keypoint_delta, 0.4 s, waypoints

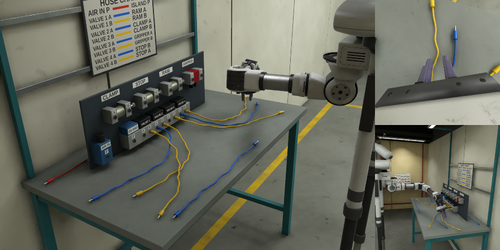R 274 699 1877, 2 87 49, 100 0 -3, 26. Base. Camera 769, -2 41 91, 100 4 0

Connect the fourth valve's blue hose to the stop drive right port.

R556527560517501505515501491 B500500500
